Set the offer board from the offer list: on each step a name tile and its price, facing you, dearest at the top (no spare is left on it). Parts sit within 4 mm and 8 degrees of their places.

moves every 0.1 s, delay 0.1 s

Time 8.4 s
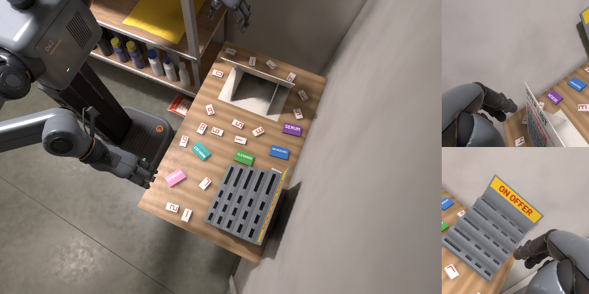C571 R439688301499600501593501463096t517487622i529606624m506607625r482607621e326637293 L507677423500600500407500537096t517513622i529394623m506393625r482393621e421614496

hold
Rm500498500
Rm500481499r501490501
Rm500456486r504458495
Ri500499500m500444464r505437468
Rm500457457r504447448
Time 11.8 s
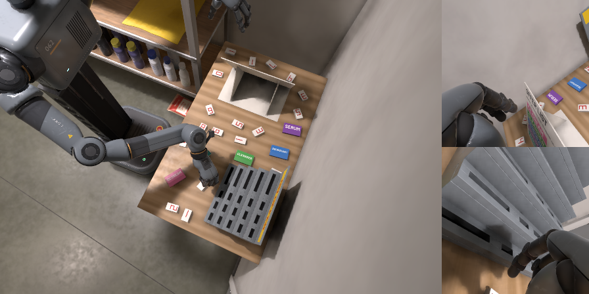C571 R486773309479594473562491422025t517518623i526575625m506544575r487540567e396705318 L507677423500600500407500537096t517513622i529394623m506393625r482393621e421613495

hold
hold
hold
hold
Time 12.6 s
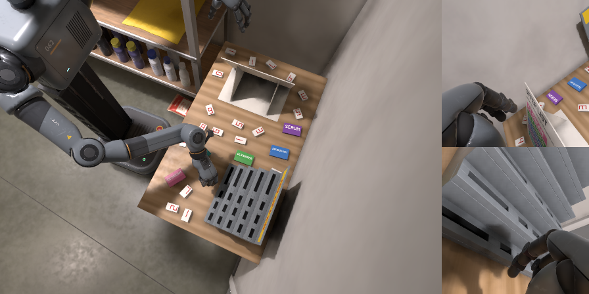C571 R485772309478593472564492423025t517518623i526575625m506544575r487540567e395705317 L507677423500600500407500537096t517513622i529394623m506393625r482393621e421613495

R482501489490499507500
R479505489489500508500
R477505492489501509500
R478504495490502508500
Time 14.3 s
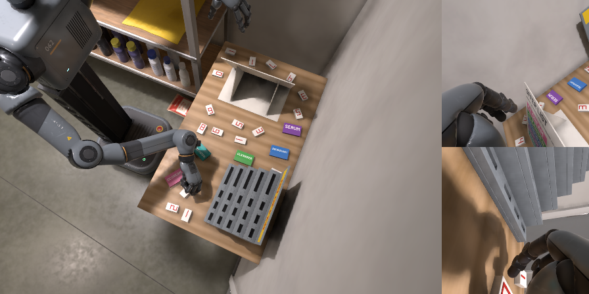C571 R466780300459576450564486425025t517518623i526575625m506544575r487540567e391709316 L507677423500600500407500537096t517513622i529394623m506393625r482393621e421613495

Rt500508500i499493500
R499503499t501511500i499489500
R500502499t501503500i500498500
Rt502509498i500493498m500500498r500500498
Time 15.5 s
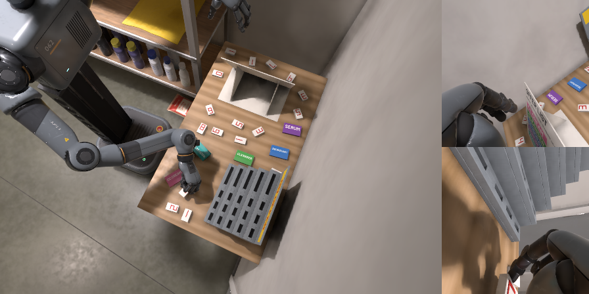C571 R466776300459577450564485425013t516526623i525567624m506544569r487540561e391707313 L507677423500600500407500537096t517513622i529394623m506393625r482393621e421613495

Rm500500497r500501498
R500498499
R503492497501503496500m500501498r500501498
R507485494502506491500
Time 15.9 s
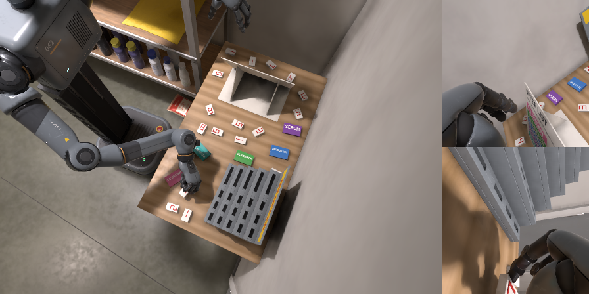C571 R466776300459576450564485425013t515526623i525567624m506544565r487541558e391706313 L507677423500600500407500537096t517513622i529394623m506393625r482393621e421613495

R510483492503509486500
R512484490503511482500m500500499r500502499
R513484488504513478500
R513485486504515475500t502509498i499492498
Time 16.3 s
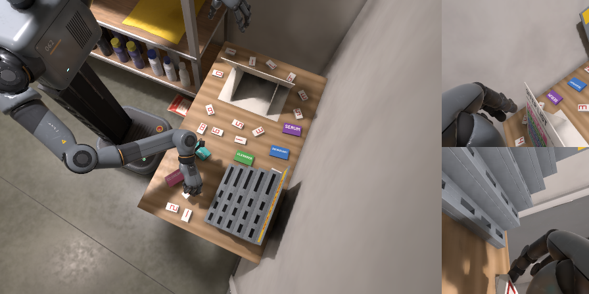C571 R470769297469585458551477417013t515526623i525567624m506545564r487542557e390705311 L507677423500600500407500537096t517513622i529394623m506393625r482393621e421613495

R511486486505516473500t502510498i499491498
R510488486505517473500t502512497i499489497
R509489486505517473500t503514497i499487497e494502496
R508491486505517473500t503516496i499485496
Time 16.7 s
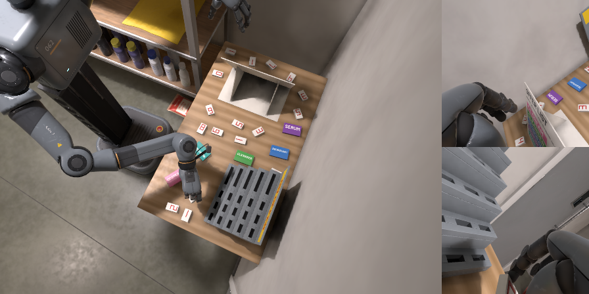C571 R477764291496595469519470407013t515526623i525567624m506545563r486543556e387707310 L507677423500600500407500537096t517513622i529394623m506393625r482393621e421613495

R508491485505517473500t503517496i498483495
R509491485506517473500t503515496i499485495
R510493484506517474500t504517495i499484494
R512494483506517474500
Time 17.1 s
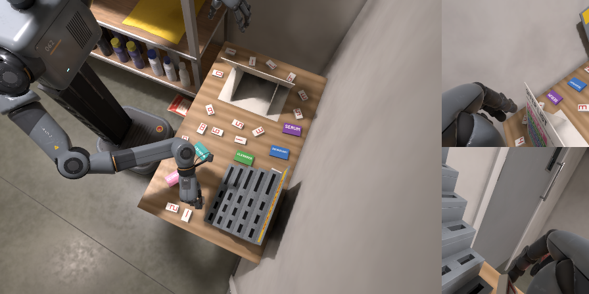C571 R481760285526593474484478404012t514527623i525566625m506545563r486543556e384708309 L507677423500600500407500537096t517513622i529394623m506393625r482393621e421614495

R514496482505515476500i499484495
R516498483505513478500
R516499484504512480500e509498506
R516501486503510482500
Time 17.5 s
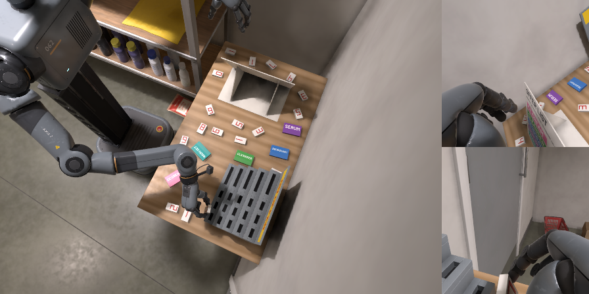C571 R488758277552581472457496410012t514528623i525567624m506545563r486543556e385710312 L507677423500600500407500537096t517513622i529394623m506393625r482393621e421614495

R516503487502507486500
R515504489502506489500
R512505492502504492500
R509506495501502495500
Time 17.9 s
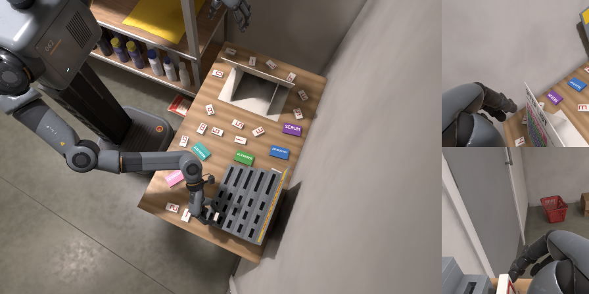C571 R496758271564569468447511416012t515528623i525567625m506545563r486543556e391709316 L507677423500600500407500537096t517513622i529394623m506393625r482393621e421613495

R504505497
R501501499500500499500t504510498i499488497
R500499500t504505499i500493498
hold
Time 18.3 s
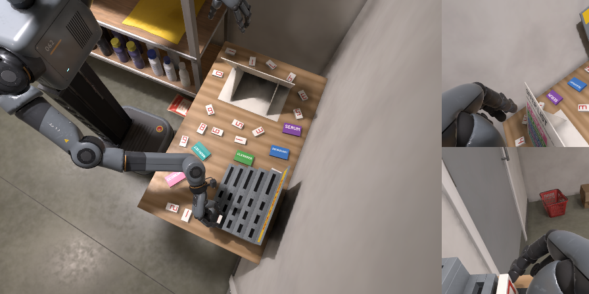C571 R498760270567567467446514417012t515528623i525567625m506545563r486543556e394709318 L507677423500600500407500537096t517513622i529394623m506393625r482393621e421613495

Rt502506499
R500503500501501499500
R500505500501502497500
R499505500
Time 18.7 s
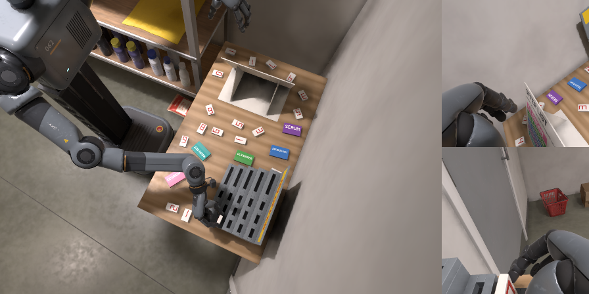C571 R498761270567566467445515418014t516526623i525567624m506545563r486543556e394709318 L507677423500600500407500537096t517513622i529394623m506393625r482393621e421613495

R499505500
R500504500
R500504501
hold
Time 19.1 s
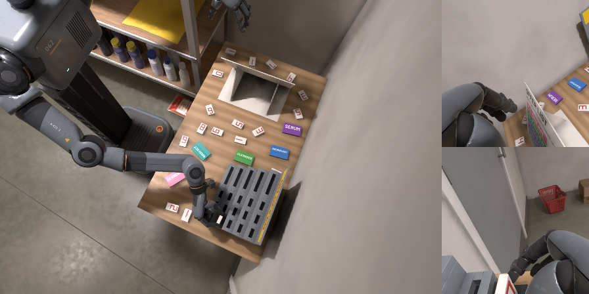C571 R498763270568565467445517418013t516526623i525567624m506545563r486543556e394709319 L507677423500600500407500537096t517513622i529394623m506393625r482393621e421613495

R500502500t501509498i499492498
Rt501508498i499493498
hold
hold
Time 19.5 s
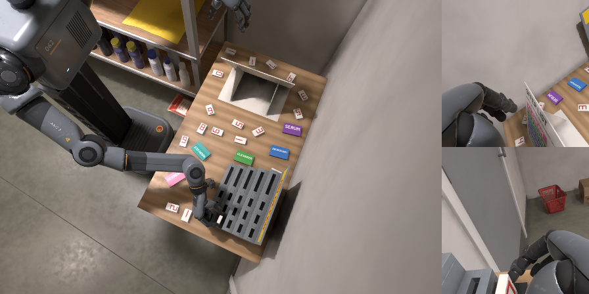C571 R498764270568565467445517418013t516526623i525567624m506545563r486543556e394709320 L507677423500600500407500537096t517513622i529394623m506393625r482393621e421613495

R500501500
R500503500
R500504500
R500504500t501505499i499495499
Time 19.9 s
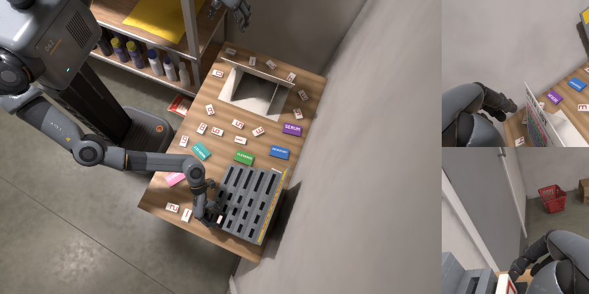C571 R498764270568565467445517418013t515526623i525567624m506545563r486543556e394710320 L507677423500600500407500537096t517513622i529394623m506393625r482393621e421613495

Rt501502500i500498500
R500499501t500499500i500501500
R500498501t500499500i500501500
R499497500t500498500i500502500
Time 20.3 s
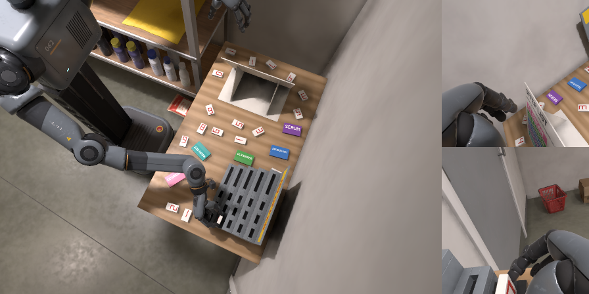C571 R498765270568565467445517418014t515525623i525568625m506545563r486543556e395710321 L507677423500600500407500537096t517513622i529394623m506393625r482393621e421613495

R494494502500499501500t500498500i500502500
R490490504500498502500t500496500i500504500e484508491
R489489504497494505500t500496500i500503500m500500501r500499501
R490489503495490510500t501496500m500499505r500499505
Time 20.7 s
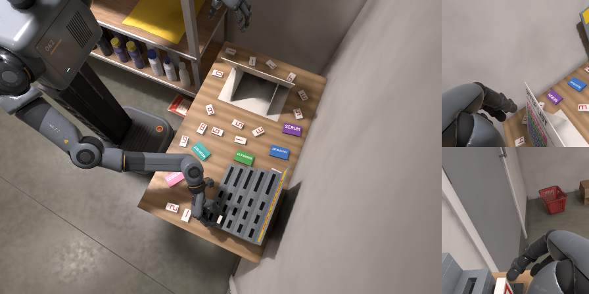C571 R496762271568566468446516418018t515523623i526571625m506545563r486543556e391711318 L507677423500600500407500537096t517513622i529394623m506393625r482393621e421613495

R489488503493485514500i500501500m500500506
R488487504491482516500t501497500i500502500m500500506r500499505
R486488505490480518500i500502500m500500506r500499505
R485489506490479520500i500502500m500500505r500499505
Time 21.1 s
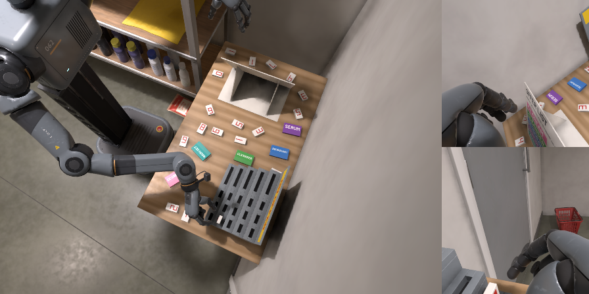C571 R491758273561575474462498407023t516519623i526573625m506544569r487542561e383712311 L507677423500600500407500537096t517513622i529394623m506393625r482393621e421613495

R484493504490478522500m500500504r500499504
R485497503490478522500m500500502e484486480
R486503502491478522500
R487507501492478522500
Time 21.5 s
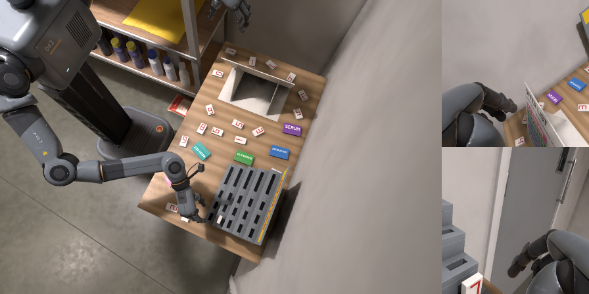C571 R484755275543588478498477403025t516518623i526575625m506544574r487541566e375708303 L507677423500600500407500537096t517513622i529394623m506393625r482393621e421613495

R488513500493478522500
R488516499494478522500
R488518499493478522500
R488519500492478521500e497489492
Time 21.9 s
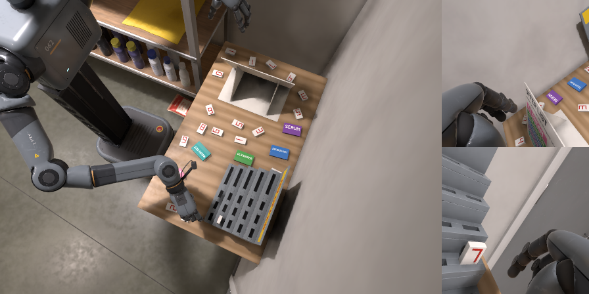C571 R478760275519596478537472411025t516518623i526575625m506544575r487540566e370703297 L507677423500600500407500537096t517513622i529394623m506393625r482393621e421613495

R489518503492480520500e499490494
R489514504491482519500e501492496
R491511506491484516500
R491509505491486514500
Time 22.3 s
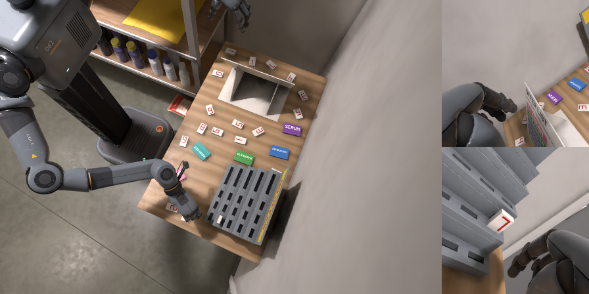C571 R472768276498595469569479431025t516518623i526575625m506544575r487540566e370699295 L507677423500600500407500537096t517513622i529394623m506393625r482393621e421613495

R493507505492489512500
R495507505493491510500
R496508504495493508500
R497507502497495506500
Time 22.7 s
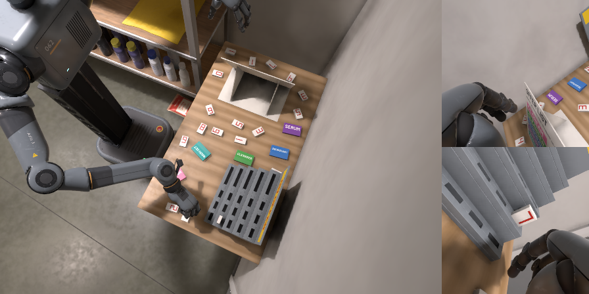C571 R469771278488589456583485447025t516518623i526575625m506544575r487540566e371698295 L507677423500600500407500537096t517513622i529394623m506393625r482393621e421613495

R499504500
hold
R499500500500500500500
hold
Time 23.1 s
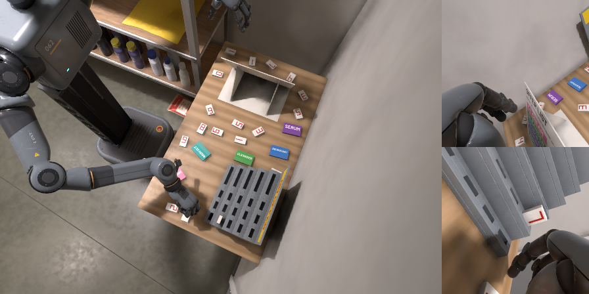C571 R468773278485587453587489451025t516518623i526575625m506544575r487540566e372698295 L507677423500600500407500537096t517513622i529394623m506393625r482393621e421613495

R499501500
R499508498499500500500
R498516496
R498518496
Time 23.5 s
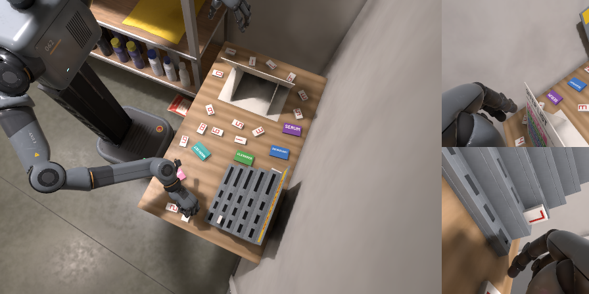C571 R467774278485587452587488451025t516518623i526575625m506544575r487540566e372699295 L507677423500600500407500537096t517513622i529394623m506393625r482393621e421613495

R499515496
R499509497
R499505499t501503500i500498500
R500503500t500508500i499492500
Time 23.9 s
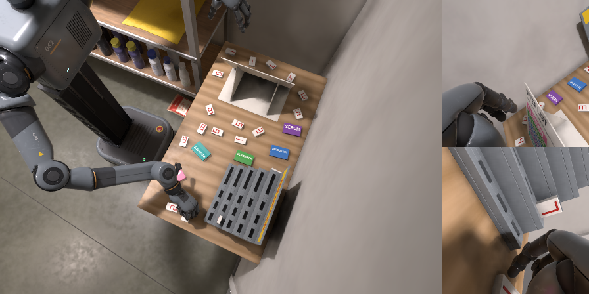C571 R467781276485586452587488451025t516518623i526575625m506544575r487540566e372702297 L507677423500600500407500537096t517513622i529394623m506393625r482393621e421613495

Rt501505500i500494500
Rt502506499i500496499m500500499
Rt502512498i499490497m500500497r500500497
R500498499t503518496i499484495
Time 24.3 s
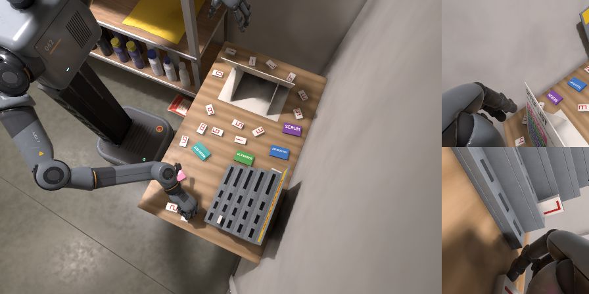C571 R467781276485586452587488451018t516522623i526569625m506544574r487540566e372702298 L507677423500600500407500537096t517513622i529394623m506393625r482393621e421613495

R500493500t502517496m500500497r500500497
R500487500t502513497i499488497m500500497r500500497e499491494
R500484500t502507499i500494499m500500497r500500497
R500488500t503505499i500495499m500500497
